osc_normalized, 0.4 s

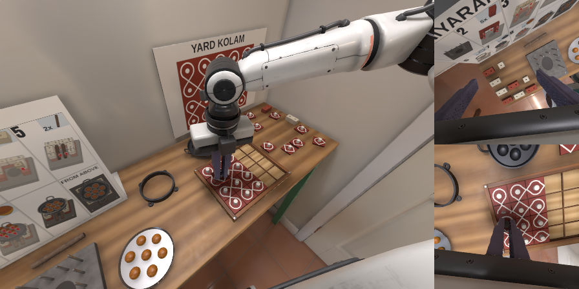R 402 -105 72, 0 0 -100, 1 -100 0, 10. L 276 430 238, 0 0 -100, 0 -100 0, 128. Base. Head -16 45. Camera 148 -22 450, 68 -19 -71, -27 -96 0

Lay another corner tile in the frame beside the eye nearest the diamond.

[0.409, -0.386, -0.013, -0.001, 0.000, 0.160, 0.99, 0.000, 0.000, 0.000, 0.000, 0.000, 0.000, -1.00, 0.000, 0.000, 0.000, 0.000, 0.000]
